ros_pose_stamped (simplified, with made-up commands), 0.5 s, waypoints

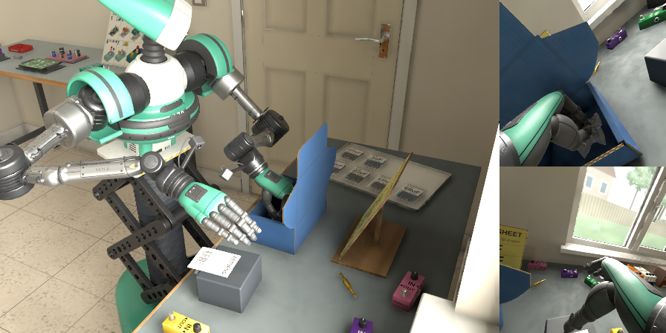R 577 -261 989, 45 34 -82, 89 -26 38, 96, tips 15 -12 123, 21 106 124, 4 106 125, -13 107 122, -28 104 102. L 525 -34 852, 14 2 -99, -98 -14 -14, 0, tips 16 -33 123, 21 -48 125, 5 -47 125, -13 -47 121, -28 -49 109. Base. Camera 1118 -870 1598, -56 67 -49, 78 62 -4
right_pose: {position: {x: 0.5769, y: -0.2608, z: 0.9888}, orientation: {x: 0.734, y: 0.610, z: 0.298, w: 0.013}}
right_gripper: {position: 0.0960}
right_thumb: {thumb_x: 0.0150, thumb_y: -0.0121, thumb_z: 0.1230}
right_index: {index_x: 0.0211, index_y: 0.1057, index_z: 0.1242}
right_middle: {middle_x: 0.0040, middle_y: 0.1064, middle_z: 0.1253}
right_ring: {ring_x: -0.0125, ring_y: 0.1068, ring_z: 0.1216}
right_little: {little_x: -0.0282, little_y: 0.1044, little_z: 0.1022}
left_pose: {position: {x: 0.5254, y: -0.0338, z: 0.8520}, orientation: {x: -0.755, y: 0.652, z: -0.045, w: 0.052}}
left_gripper: {position: 0.0000}
left_thumb: {thumb_x: 0.0155, thumb_y: -0.0325, thumb_z: 0.1232}
left_index: {index_x: 0.0211, index_y: -0.0476, index_z: 0.1248}
left_middle: {middle_x: 0.0048, middle_y: -0.0470, middle_z: 0.1252}
left_ring: {ring_x: -0.0126, ring_y: -0.0471, ring_z: 0.1213}
left_little: {little_x: -0.0280, little_y: -0.0490, little_z: 0.1092}
base: {forward: 0.0000, left: 0.0000, turn_left: 0.000}

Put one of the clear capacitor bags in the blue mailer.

right_pose: {position: {x: 0.5767, y: -0.2609, z: 0.9888}, orientation: {x: 0.734, y: 0.610, z: 0.298, w: 0.013}}
right_thumb: {thumb_x: 0.0149, thumb_y: -0.0120, thumb_z: 0.1231}
right_index: {index_x: 0.0211, index_y: 0.1056, index_z: 0.1243}
right_middle: {middle_x: 0.0039, middle_y: 0.1063, middle_z: 0.1253}
right_ring: {ring_x: -0.0126, ring_y: 0.1067, ring_z: 0.1216}
right_little: {little_x: -0.0282, little_y: 0.1043, little_z: 0.1022}
left_pose: {position: {x: 0.5254, y: -0.0329, z: 0.8310}, orientation: {x: -0.755, y: 0.652, z: -0.046, w: 0.052}}
left_gripper: {position: 0.0039}
left_thumb: {thumb_x: 0.0156, thumb_y: -0.0316, thumb_z: 0.1232}
left_index: {index_x: 0.0211, index_y: -0.0596, index_z: 0.1268}
left_middle: {middle_x: 0.0038, middle_y: -0.0590, middle_z: 0.1252}
left_ring: {ring_x: -0.0136, ring_y: -0.0611, ring_z: 0.1223}
left_little: {little_x: -0.0290, little_y: -0.0600, little_z: 0.1102}
base: {forward: 0.0001, left: 0.0003, turn_left: 0.000}
